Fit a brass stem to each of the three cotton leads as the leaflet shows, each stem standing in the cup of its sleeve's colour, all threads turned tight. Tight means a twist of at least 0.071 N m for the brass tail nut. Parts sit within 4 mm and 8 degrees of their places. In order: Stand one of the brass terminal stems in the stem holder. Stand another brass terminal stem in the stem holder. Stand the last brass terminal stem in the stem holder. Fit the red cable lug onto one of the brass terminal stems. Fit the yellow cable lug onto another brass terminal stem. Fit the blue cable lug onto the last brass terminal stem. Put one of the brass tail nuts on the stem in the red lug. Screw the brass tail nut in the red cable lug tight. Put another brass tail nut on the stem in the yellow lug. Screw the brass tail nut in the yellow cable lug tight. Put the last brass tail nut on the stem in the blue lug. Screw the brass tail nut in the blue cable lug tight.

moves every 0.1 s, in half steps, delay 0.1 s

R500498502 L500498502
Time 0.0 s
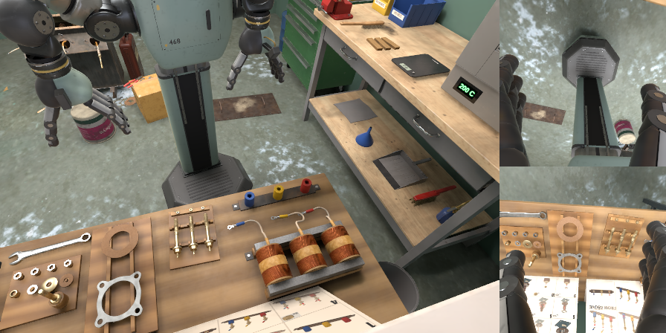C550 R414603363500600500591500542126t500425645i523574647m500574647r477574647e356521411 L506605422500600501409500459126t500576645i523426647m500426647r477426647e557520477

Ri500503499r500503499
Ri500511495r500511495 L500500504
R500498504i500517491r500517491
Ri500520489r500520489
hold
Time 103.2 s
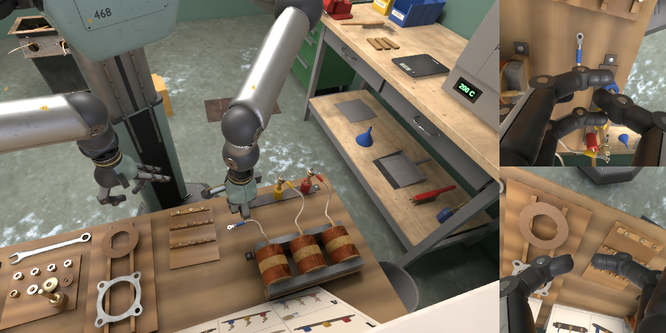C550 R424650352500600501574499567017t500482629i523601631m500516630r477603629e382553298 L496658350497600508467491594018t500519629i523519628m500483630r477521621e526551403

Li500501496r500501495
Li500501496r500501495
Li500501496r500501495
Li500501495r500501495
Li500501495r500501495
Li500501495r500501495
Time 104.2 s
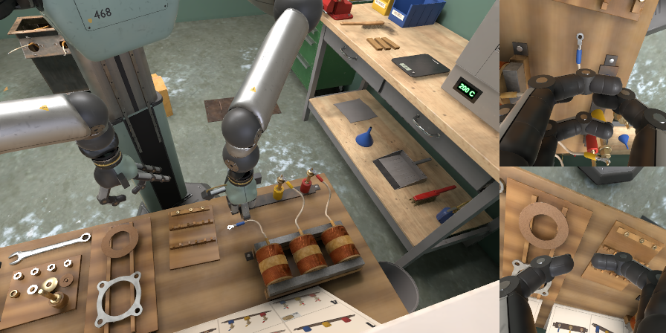C550 R424650352500600501574499567017t500482629i523601631m500516630r477603629e382553298 L496660351497600508467491594018t500519629i523522615m500483630r477523608e526553403

L502558504i500501495r500500495
L500560506498498498500i500500495r500499495
L500556504i500500495r500499496
L502550506i500500495r500499496e479530492
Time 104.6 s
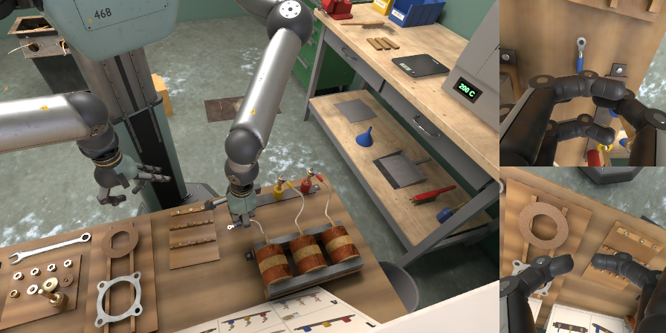C550 R424650352500600501574499567017t500482629i523601631m500516630r477603629e382553298 L496673351497600508466491594018t500519629i523523609m500483631r477523602e523561403

L500548504i500500495e477526492
L498540502i500500495
L500536504i500499495r500500499
L500530504i500499496
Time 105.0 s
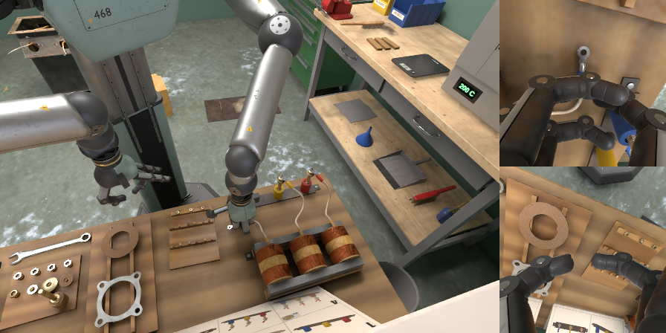C550 R424650352500600501574499567017t500482629i523601631m500516630r477603629e382553298 L497684351498600508466492594018t500519629i523523603m500483630r477522598e518567402

L500524504i500499496
L500516502500500500500
L500512502
hold
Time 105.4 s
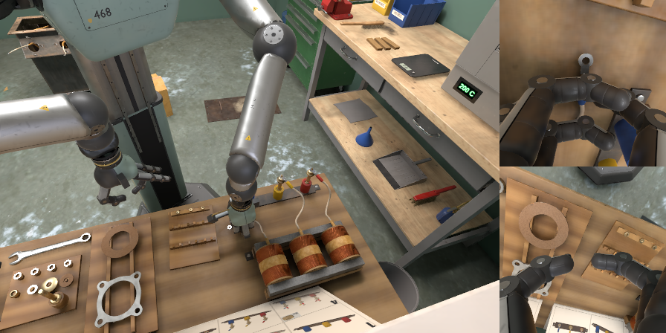C550 R424650352500600501574499567017t500482629i523601631m500516630r477603629e382553298 L497689351497600508466492594018t500519628i523522598m500484630r477522597e515571401

hold
Lt500499502m500504502
Lt500489504m500506502
Lt500484497m500506502
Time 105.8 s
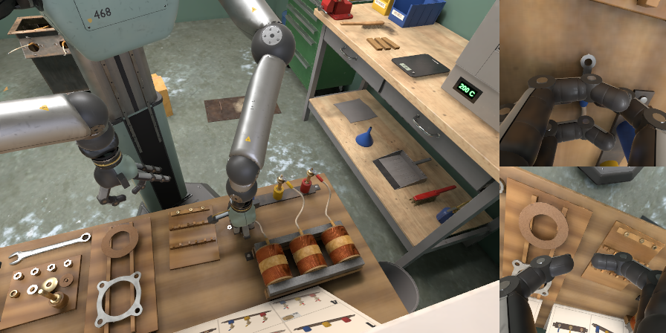C550 R424650352500600501574499567017t500482629i523601631m500516630r477603629e382553298 L497690351498600508466492594015t500519630i523522598m500486629r477522597e515571401

Lt500481492m500506502
Lt500481491m500509497
Lt500482490m500510496
Lt500482490
